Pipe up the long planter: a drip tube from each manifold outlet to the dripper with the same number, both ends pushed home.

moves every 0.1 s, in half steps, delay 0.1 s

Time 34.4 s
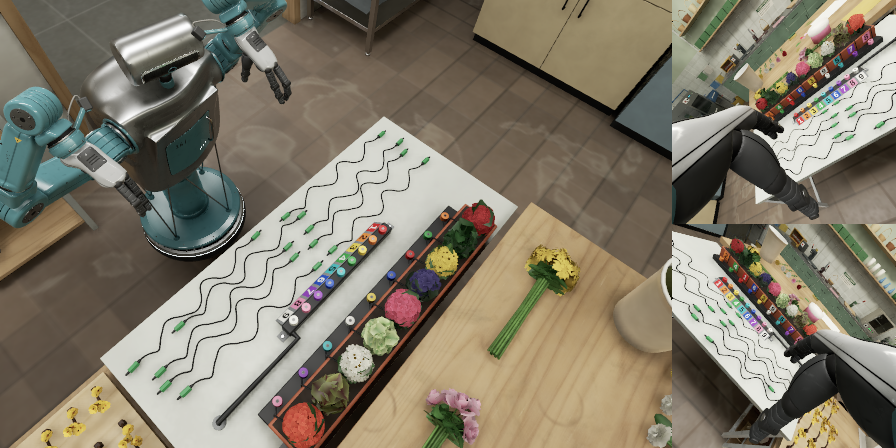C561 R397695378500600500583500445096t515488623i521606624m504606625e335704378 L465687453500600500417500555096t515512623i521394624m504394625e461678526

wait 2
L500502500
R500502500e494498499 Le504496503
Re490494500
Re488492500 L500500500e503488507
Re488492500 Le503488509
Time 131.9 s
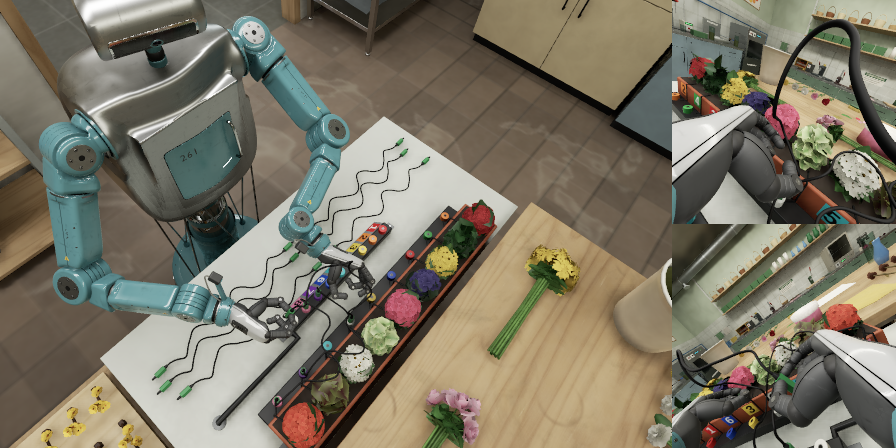C561 R488732329588521542543500410002t518534606i518557608m507545563e366736346 L522736338516550415402500481012t517472607i517434608m507456574e505717442

R508570528 L511486599500522500500e561492617
R509572509 L511494601500524500500e553488626
R508564499 L513494601500526500500e543482628
R505552495 L512496603500526500500e532474630
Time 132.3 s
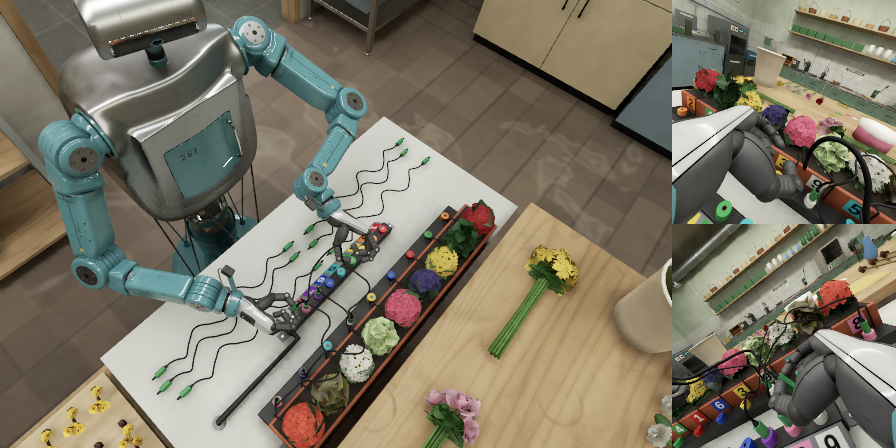C561 R490747334590523538539500408002t518534606i518557608m507545563e368744359 L523732359503550413400500497012t517472607i517434608m507456574e518715465

R503536496 L512494603500524500500e522464633
R502518498 L512494603500524500500e512454631
L511494599500524502500
L511494597500524502500
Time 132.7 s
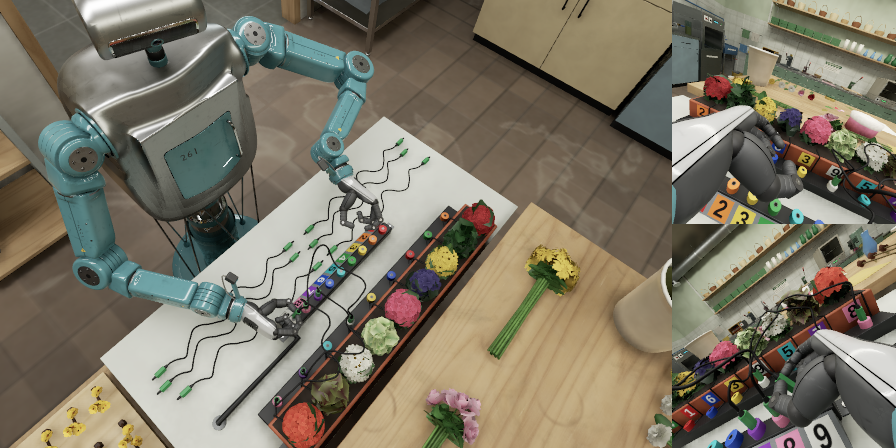C561 R490753333590523538539499408002t518534606i518557608m507545563e369744359 L526731381488550414401501515012t517472607i517434608m507456574e523708493

L511494587500522500500
L509494570500518500500
L507496548500512500500
hold
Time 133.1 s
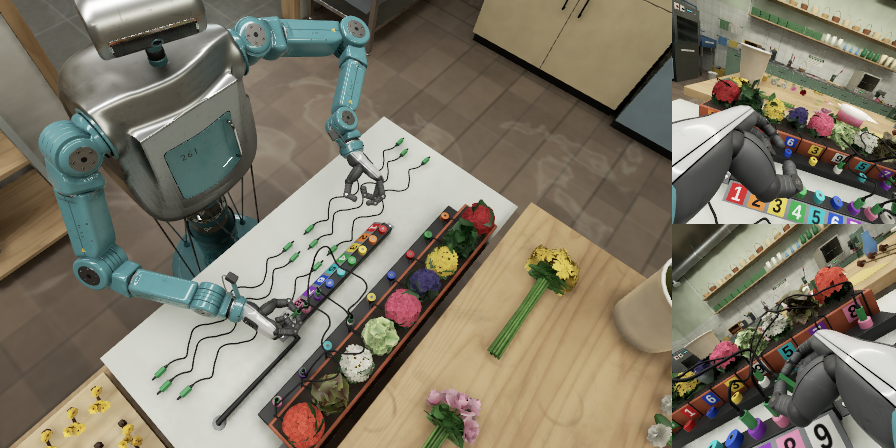C561 R491753333590523538539499408002t518534606i518557608m507545563e369745359 L527729398475549417404500529012t517472607i517434608m507456574e520697515

L501500504
hold
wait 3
L500502500
hold
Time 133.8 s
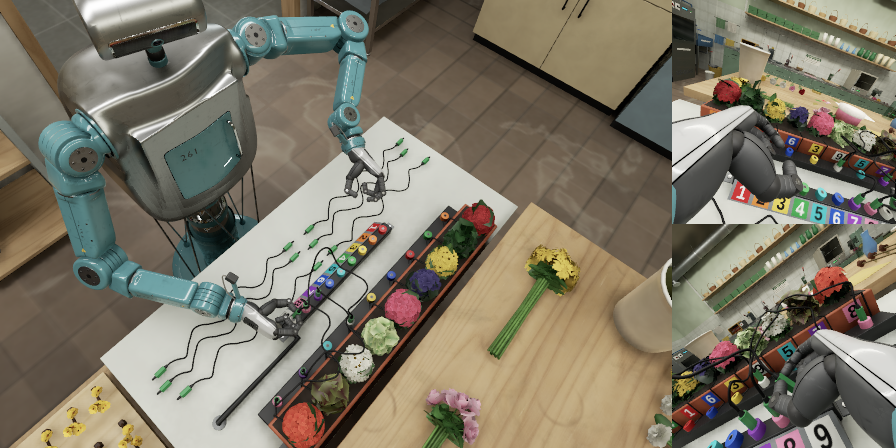C561 R491753333590523538539499408002t518534606i518557608m507545563e369745359 L527729400474549417405500530012t517472607i517434608m507456574e519695518

L500502500
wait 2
R500506500498502500500
R500514500
R500516500498500500500
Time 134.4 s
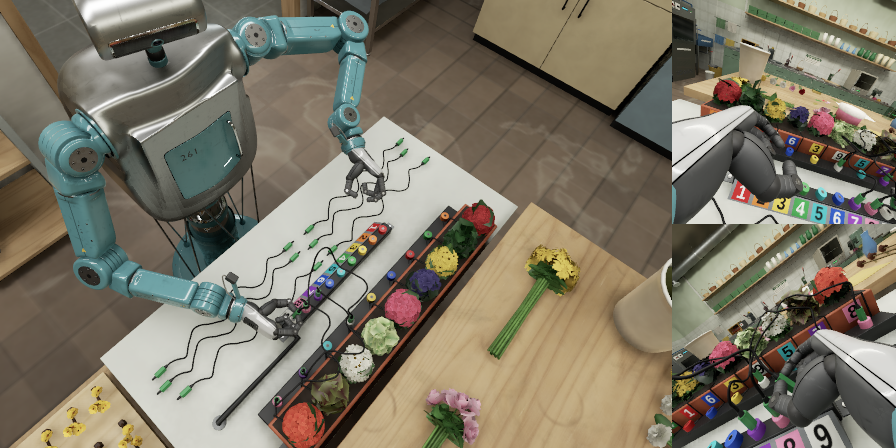C561 R491753333590523538539499408002t518534606i518557608m507545563e369745359 L527729400474549417405500530012t517472607i517434608m507456574e519695518

R500516500
R496512497
R490510496
R485512494
